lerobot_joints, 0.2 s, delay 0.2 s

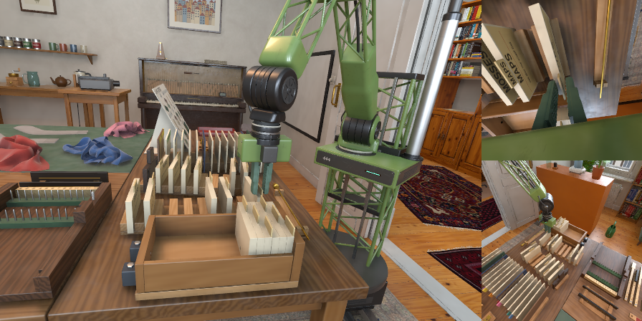R joints -9 38 107 0 35 -52, 815 115 80, 0 0 -100, -88 48 0, 16. Torso joints 577. Base. Camera 1241 493 346, -65 -69 -31, -74 67 7
{"j1.pos": -8.6, "j2.pos": 38.0, "j3.pos": 107.0, "j4.pos": 0.1, "j5.pos": 34.9, "j6.pos": -52.5, "grip.pos": 15, "t1.pos": 576.8, "forward.pos": 0.0, "left.pos": 0.0, "turn_left.pos": 0.0}

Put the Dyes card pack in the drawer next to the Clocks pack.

{"j1.pos": -8.6, "j2.pos": 38.0, "j3.pos": 107.0, "j4.pos": 0.1, "j5.pos": 34.8, "j6.pos": -52.5, "grip.pos": 1, "t1.pos": 576.8, "forward.pos": 0.0, "left.pos": 0.0, "turn_left.pos": 0.0}
